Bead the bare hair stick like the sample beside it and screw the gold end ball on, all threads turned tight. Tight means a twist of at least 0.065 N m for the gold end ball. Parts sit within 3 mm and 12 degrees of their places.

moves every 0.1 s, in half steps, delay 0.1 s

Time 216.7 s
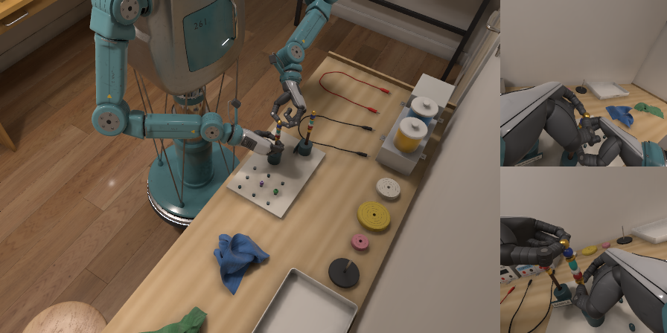C554 R537754461569550552561500420001t518534607i519554608m507545562e417723454 L536734460446556437424500565001t518466606i519443608m507455563e571696572

Lt500494497i500506497
Lt500499500i500501500
Lt500501500i500499500
Lt500502500i500498500
Lt500503500i500498500
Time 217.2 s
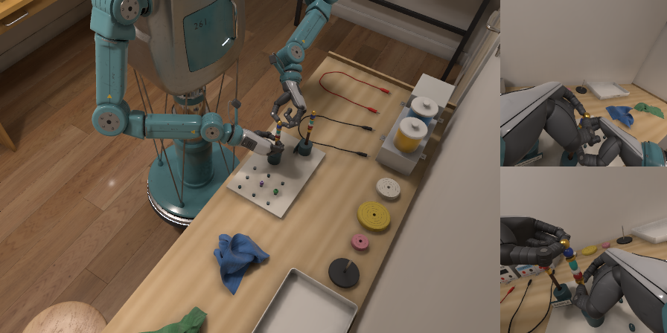C554 R537755461569550552561500420001t518534607i519554608m507545562e417723454 L536734460446556437424500565003t518467607i519442608m507455563e572696572

Lt500503500i500497500
Lt500507501i500491500m500501503
Lt499505501i499492500m500501507
Lt499503500m500501509
hold
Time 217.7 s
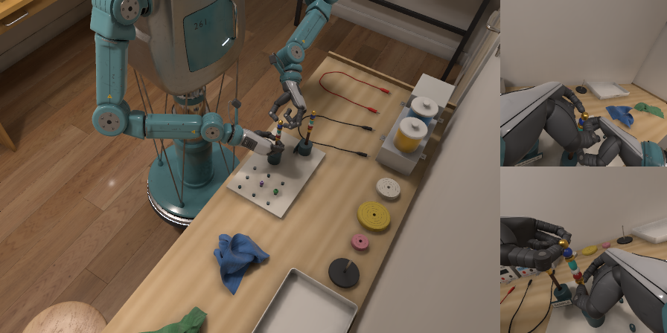C554 R538754461569550552561500420001t518534607i519554608m507545562e418723454 L536734460446556437424500565013t518473607i518435608m507456566e572696572

Rt500509495i501492495 Lm500500505
Rt500502499i500498499
Rt500499500i500501500
Rt500498500i500502500
Rt500497500i500502500
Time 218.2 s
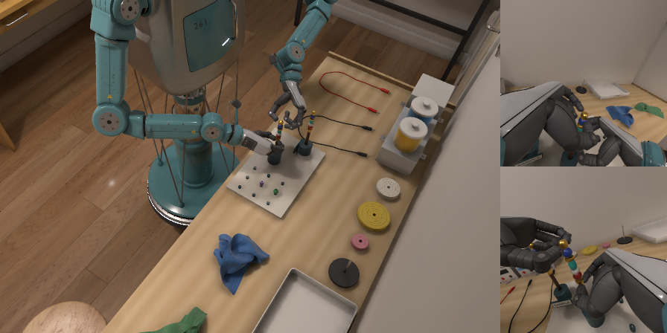C554 R538754461569550552561500420002t517533607i519555609m507545562e418723454 L536734460446556437424500565014t517474607i518433608m507457574e572696572

Rt500497501i500502500
Rt500493500i499509500m500499503
Rt500491499i499512499m500498507
Rt500495499i499510499m500499508
Rm499499507
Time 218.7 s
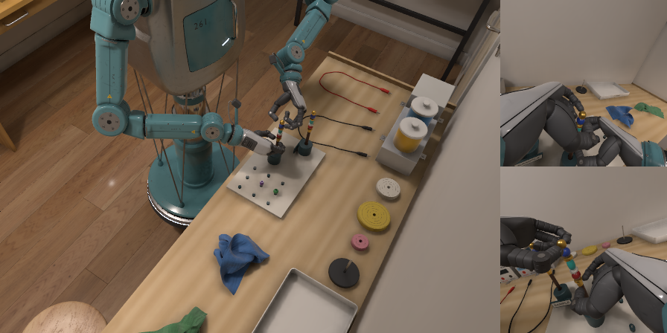C554 R538754461569550552561500420015t517525607i518566608m507544567e418723454 L536734460446556437424500565014t517474607i518433608m507457574e572696572

Rt500501500m499500505
Rm500500504
hold
hold
L504496503
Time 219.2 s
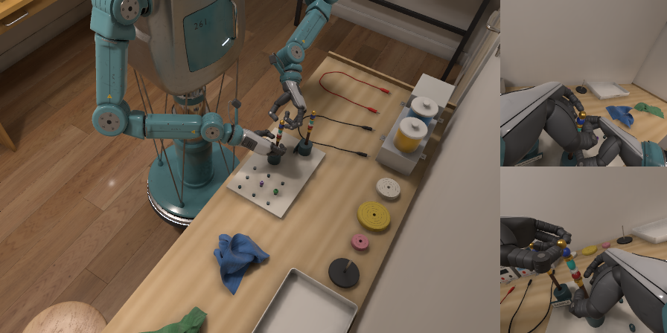C554 R538754461569550552561500420016t517525606i517569608m507543574e418723454 L536734460446556437424500565014t517474607i518433608m507457574e572696572

L509486509
L514472518
L521456527e523460526
R496500497 L529442534e529446534
R483500489 L534434539e528440542
